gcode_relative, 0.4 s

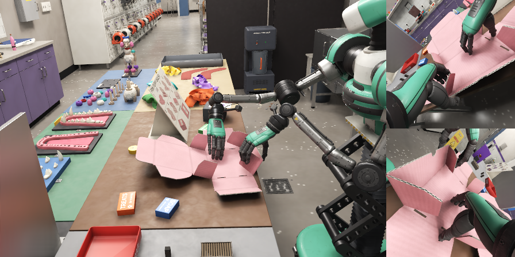R 613 -80 815, 15 3 -99, -11 99 1, 92, tips 14 -6 124, 20 102 125, 4 100 125, -13 102 122, -28 100 104. L 483 67 857, 6 0 -100, -99 -9 -6, 56, tips 15 -12 125, 21 -89 125, 4 -77 125, -12 -79 122, -28 -80 110. Base. Camera 663 1177 1476, 4 -92 -40, -100 -2 -5

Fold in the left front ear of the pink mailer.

T1 G91 G1 X0.0 Y0.0 Z0.0 A0.0 B0.0 C0.0 S93.6
T2 G91 G1 X2.8 Y-3.4 Z-1.1 A-0.3 B0.3 C0.1 S46.1
T2 M100 (thumb) 0.0 -4.6 0.0
T2 M100 (middle) 0.0 6.2 0.0
T2 M100 (ring) 0.0 6.1 0.1
T2 M100 (little) -0.1 4.3 0.0
